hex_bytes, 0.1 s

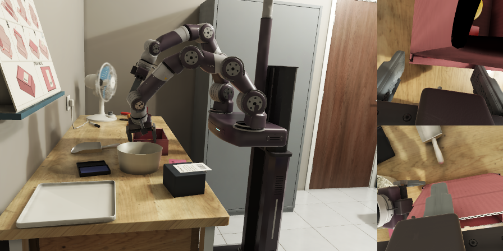R -248 142 1354, -37 93 -6, -19 -1 98, 0. L -186 345 1287, 6 86 51, 98 -15 13, 94. Base. Camera 1281, 1 20 98, 100 -6 0

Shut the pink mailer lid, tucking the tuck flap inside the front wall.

7497F47CB7FB7D0803FF4800800800800800800014800800800
